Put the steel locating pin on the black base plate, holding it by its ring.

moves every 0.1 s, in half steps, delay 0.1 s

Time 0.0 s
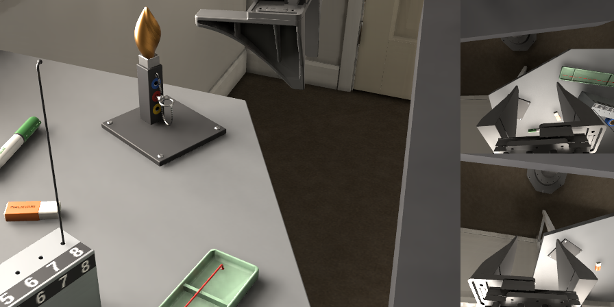C534 R532586478501600500473501404075 L519582407500600501473501404075

hold
L495504507502502504500
L487512515505506510490
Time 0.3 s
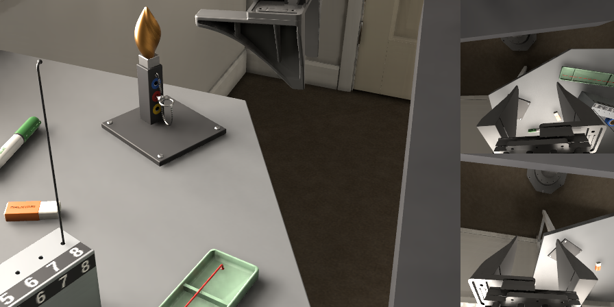C534 R532586478501600500473501404075 L518583408498600502473502404066

L473526533512512519500
L457540554519520530493
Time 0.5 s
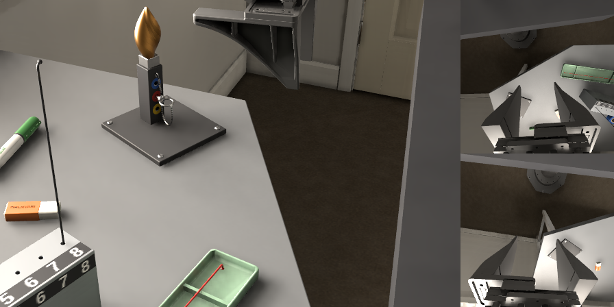C534 R532586478501600500473501404075 L516585410493600505470503405065

L444548567524524540500
L438550574526526544493
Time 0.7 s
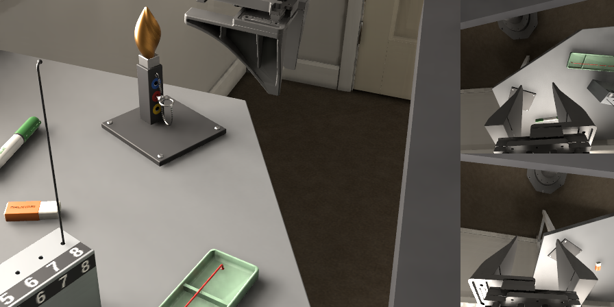C534 R532586478501600500473501404075 L509591418477596516459506409051

L438548574526528544500
L438548574526528544492
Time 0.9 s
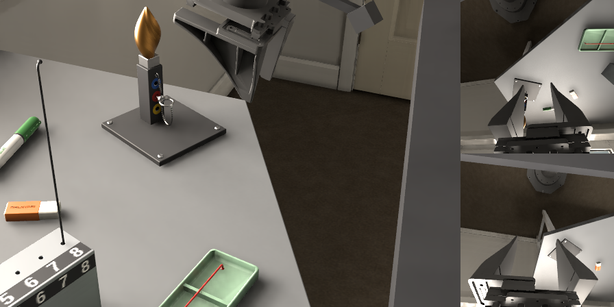C534 R532586478501600500473501404075 L504595424468592524452507412051

L438548572524528542500
L436550570526526542495
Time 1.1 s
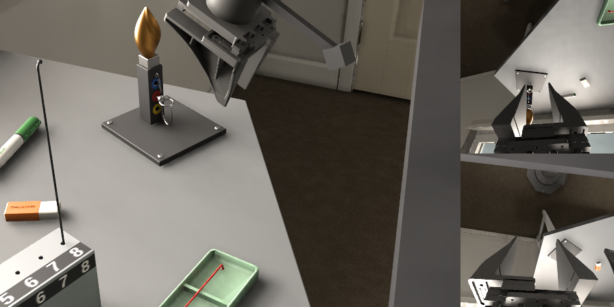C534 R532586478501600500473501404075 L495600433455581538442506419038

L440550566524526540500
L451550559521524534500
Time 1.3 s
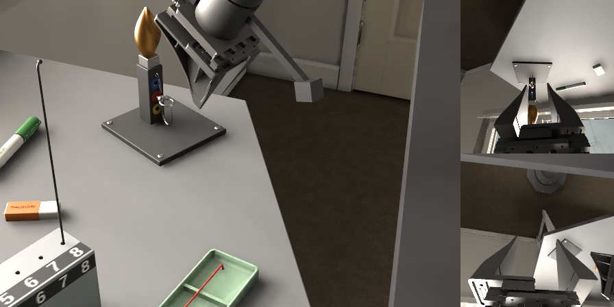C534 R532586478501600500473501404075 L489605439448570548434503425038

L464540543514518527500
L481528530510514517500
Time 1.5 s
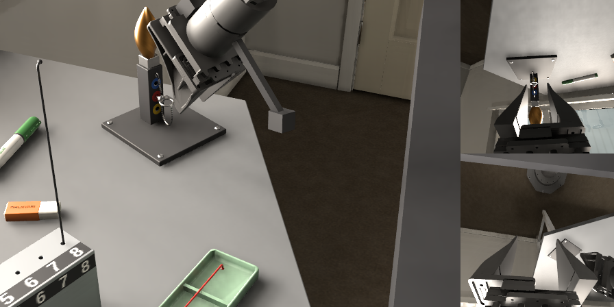C534 R532586478501600500473501404075 L486608443445564554431501428038

L489516513505506510500
L499510508502504504497
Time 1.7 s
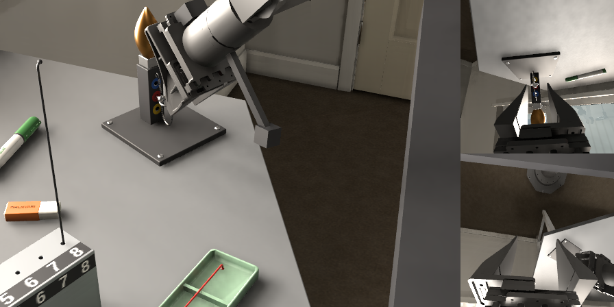C534 R532586478501600500473501404075 L485609444444561556429500430038

L500508500500502500497
hold
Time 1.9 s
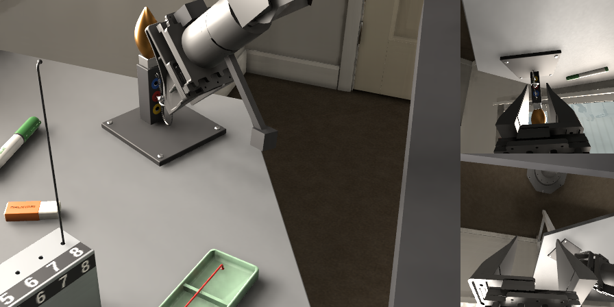C534 R532586478501600500473501404075 L485609445444560557428500430035

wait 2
L489510515504500502500
L477510532508498503500
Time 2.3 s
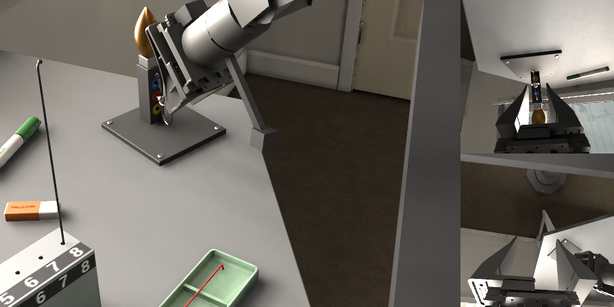C534 R532586478501600500473501404075 L484610446444559558428500430035

L471512537510498505500
L475510532510498505500
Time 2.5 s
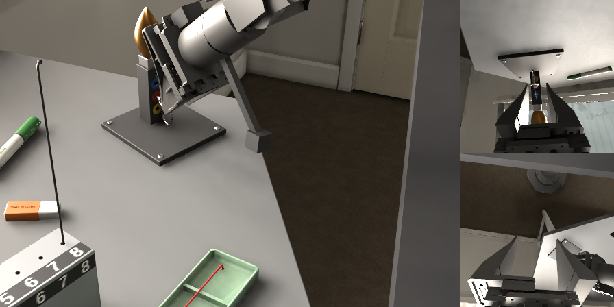C534 R532586478501600500473501404075 L481611449442556559429501429035

L484506522
L493500513504500502500
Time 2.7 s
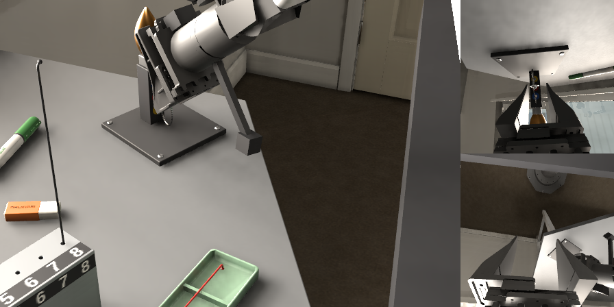C534 R532586478501600500473501404075 L479612451441554560430502429035

hold
hold
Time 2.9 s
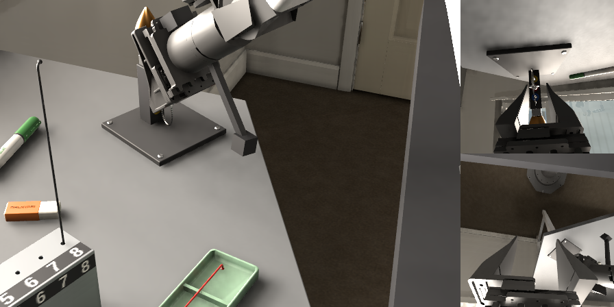C534 R532586478501600500473501404075 L479612451441553560430502429035

L505504510500500500497
L507506513500500500492
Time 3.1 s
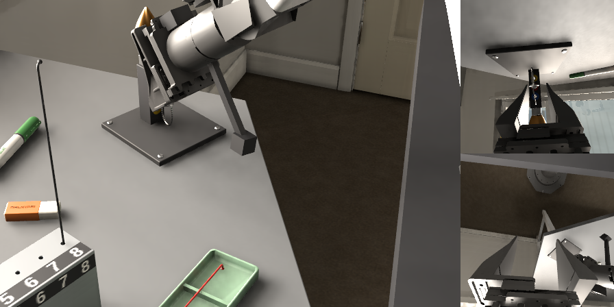C534 R532586478501600500473501404075 L479612452441553560430502429034

L505504514
hold
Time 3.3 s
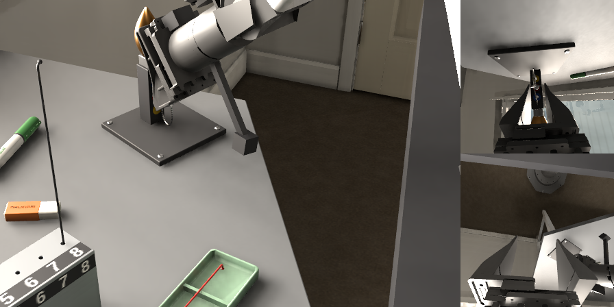C534 R532586478501600500473501404075 L480612453441554560430502429027

hold
L498498504
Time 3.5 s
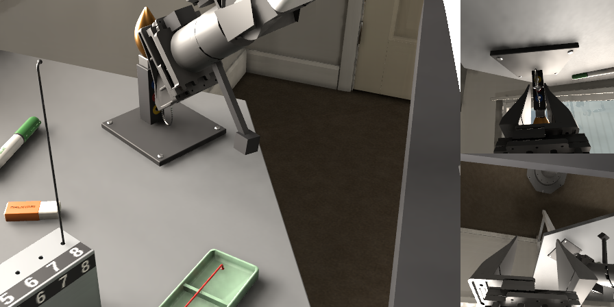C534 R532586478501600500473501404075 L480612453441554560430502429027

L498498504500500500483
hold
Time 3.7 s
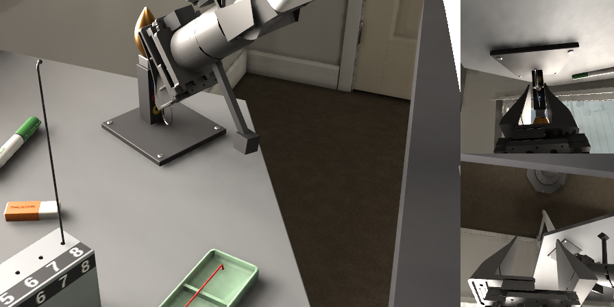C534 R532586478501600500473501404075 L480612453441554560430502429019

hold
hold
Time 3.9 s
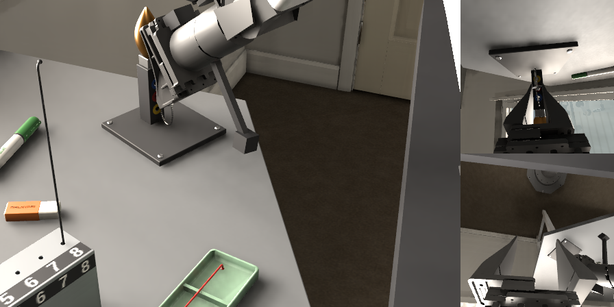C534 R532586478501600500473501404075 L480612453441554560430502429019

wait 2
L502500502
L506500499
L515500493
L521500484
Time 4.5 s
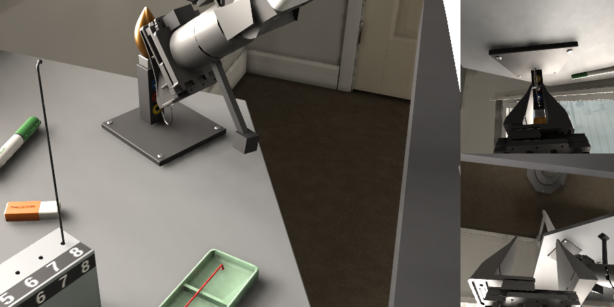C534 R532586478501600500473501404075 L480612453440553560430502429019

L524500480
L526498480
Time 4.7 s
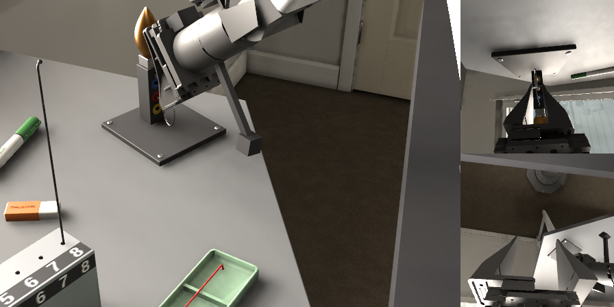C534 R532586478501600500473501404075 L482612451440553560430502429019

L524498480
L522496482
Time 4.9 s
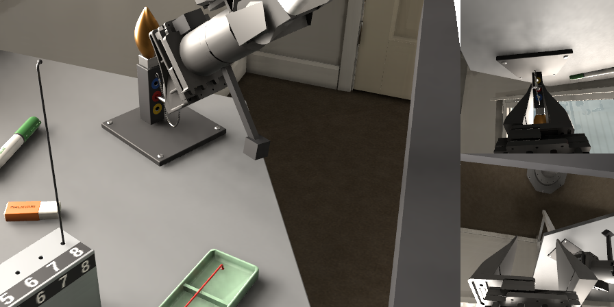C534 R532586478501600500473501404075 L484612448441554560430501429019

L519496488
L513498493
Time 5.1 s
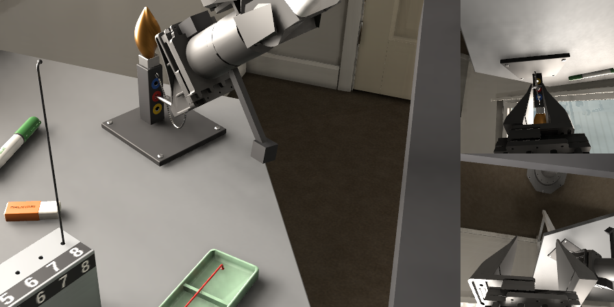C534 R532586478501600500473501404075 L486612447441554560430501429019

L508496497
hold
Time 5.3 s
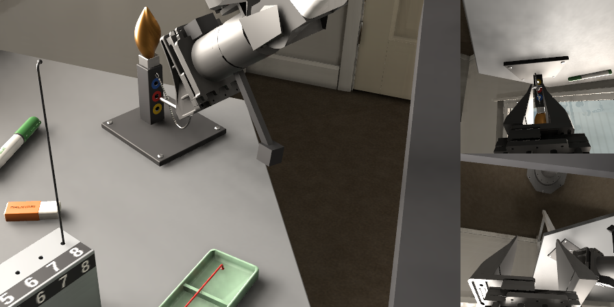C534 R532586478501600500473501404075 L487612446441555559430502429019

hold
hold
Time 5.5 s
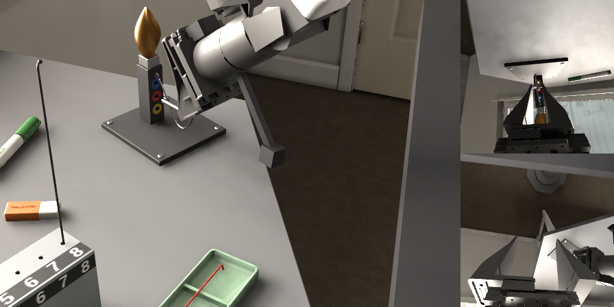C534 R532586478501600500473501404075 L487612446441555559430502429019

L500498504
L500504502502502500500
L500516504498502498500
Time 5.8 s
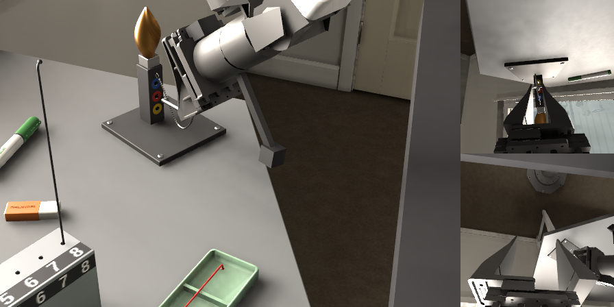C534 R532586478501600500473501404075 L487613446441554560429502429019

L500526502495500494500
L498532500493500493500
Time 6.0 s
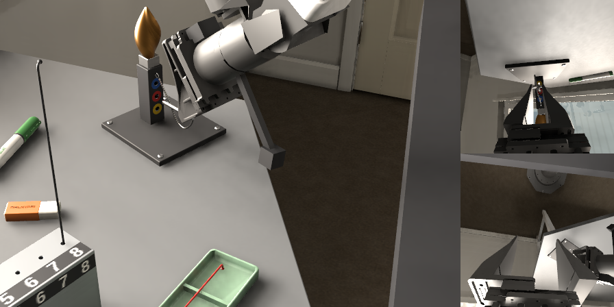C534 R532586478501600500473501404075 L487615446442556559430502429019

L498530502493500495500
L496526502496500496500
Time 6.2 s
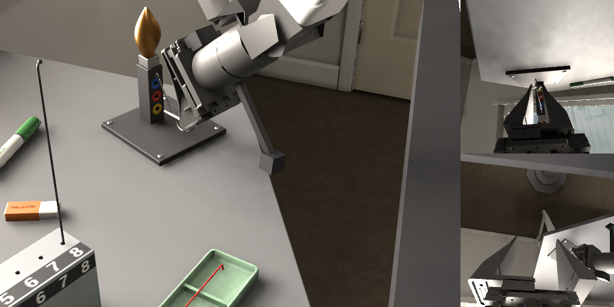C534 R532586478501600500473501404075 L487618446444559558429502429019

L494520499498500496500
L498514500498500498500
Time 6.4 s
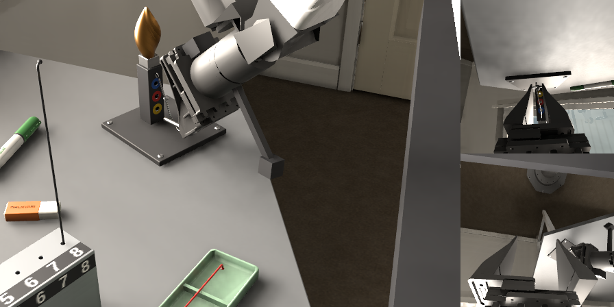C534 R532586478501600500473501404075 L487621446444560557429502429019

L496508502498500498500
hold
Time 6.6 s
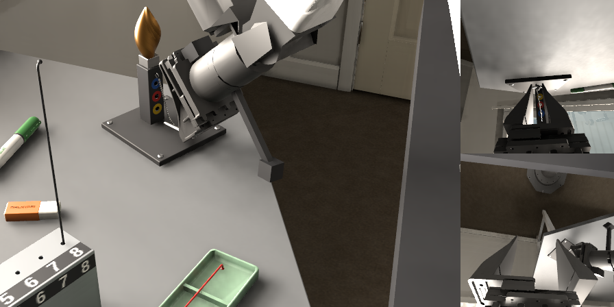C534 R532586478501600500473501404075 L487621446445561557430502429019

L498502502
hold
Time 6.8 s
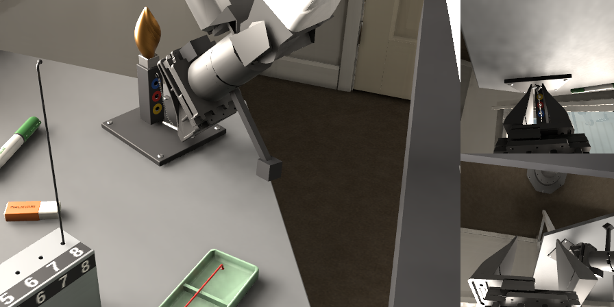C534 R532586478501600500473501404075 L487621446445561557430502429019

hold
hold
L500506498500500500528
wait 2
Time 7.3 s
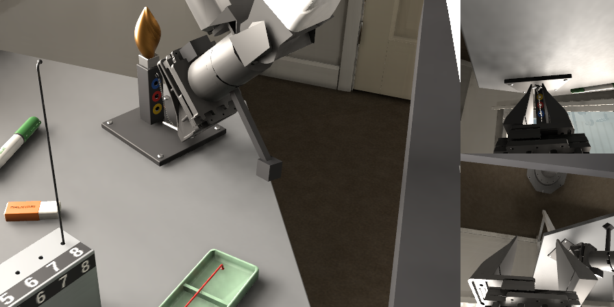C534 R532586478501600500473501404075 L487621446445561557429503429045

hold
L500504496
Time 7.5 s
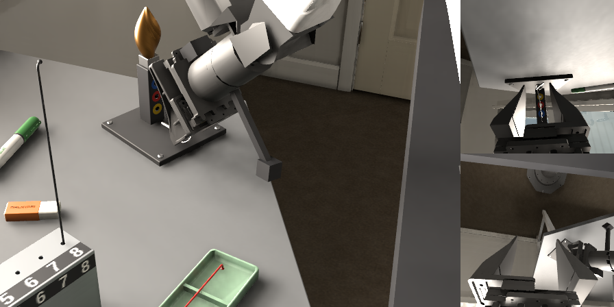C534 R532586478501600500473501404075 L487621446445561557429503429047

L501496494
L503486492
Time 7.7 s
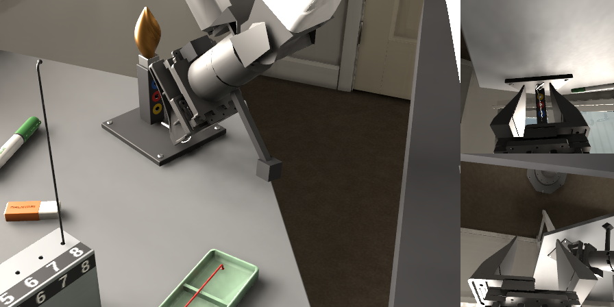C534 R532586478501600500473501404075 L487621446445561557429503429047

L509464487
L514446481
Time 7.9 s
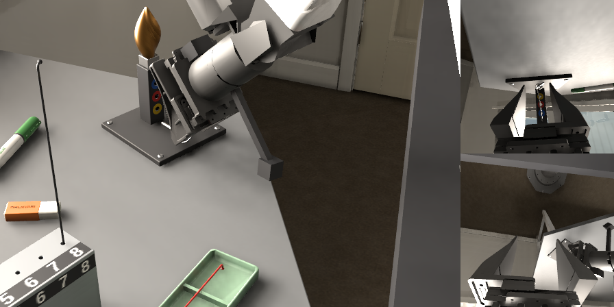C534 R532586478501600500473501404075 L488618445445561557429502429047

L520434472
L525434466
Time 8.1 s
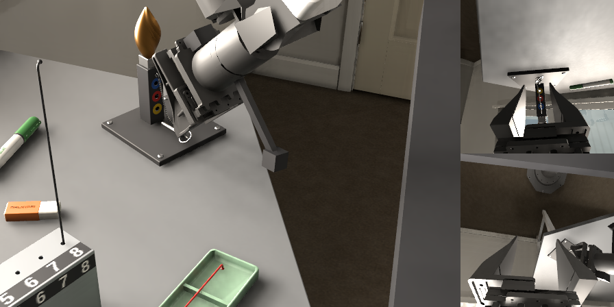C534 R532586478501600500473501404075 L489614444445561557429502429047

L525446466
L524464474
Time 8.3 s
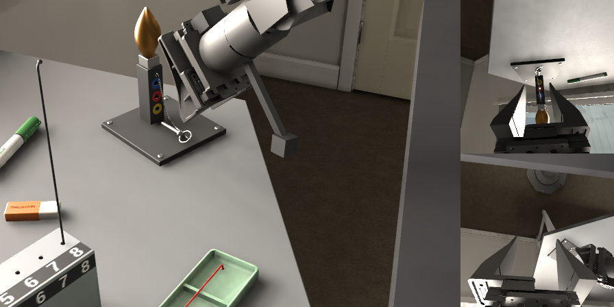C534 R532586478501600500473501404075 L492606440445561557429502429047

L515482485
hold
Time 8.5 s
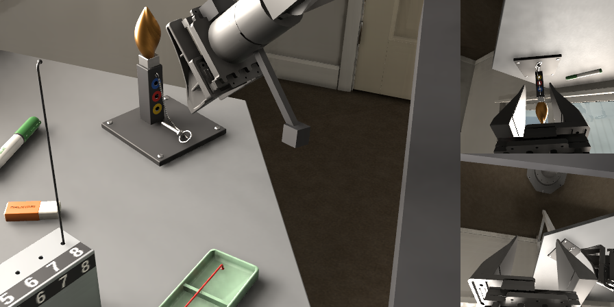C534 R532586478501600500473501404075 L494604439445561557429502429047

hold
hold
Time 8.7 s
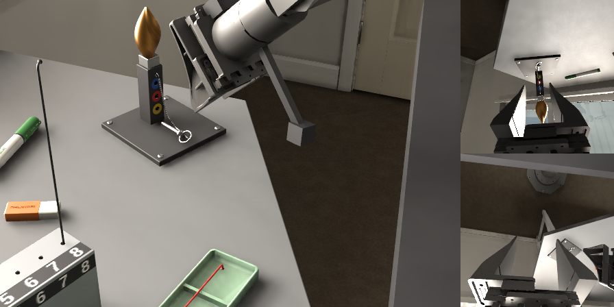C534 R532586478501600500473501404075 L494604438445561557429502429047

hold
hold
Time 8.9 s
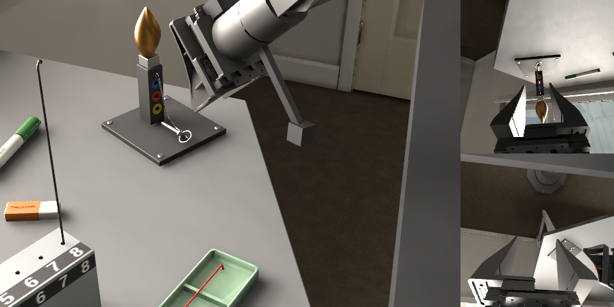C534 R532586478501600500473501404075 L494604438445561557429502429047

hold
hold
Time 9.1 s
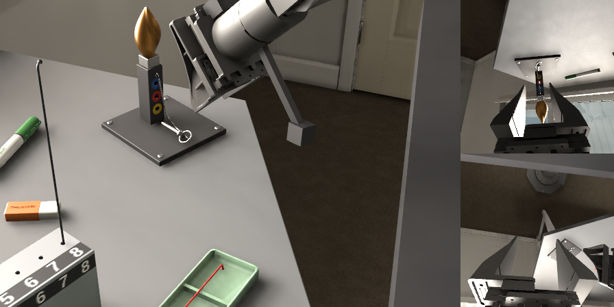C534 R532586478501600500473501404075 L494604438445561557429502429047

hold
hold
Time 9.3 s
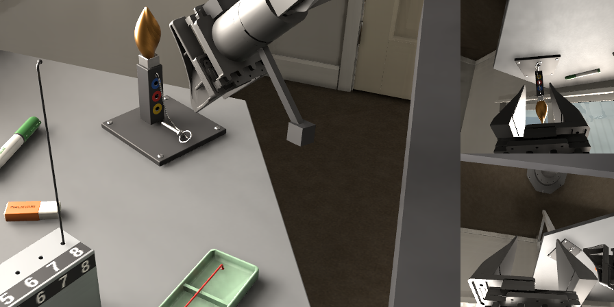C534 R532586478501600500473501404075 L494604438445561557429502429047

done
